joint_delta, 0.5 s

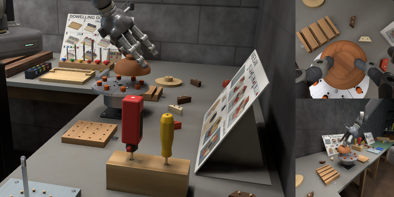R joints 11 19 39 129 38 24 -10, 463 308 227, 12 53 -84, 98 -21 1, 41, tips 0 -35 176, 30 95 176, 0 30 177, -30 100 175. Torso joints 784. Camera 1241 -630 478, -57 76 -33, 80 61 3

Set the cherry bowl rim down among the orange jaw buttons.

R583498541564577475404485t500519494i500500500m500473491r500500500
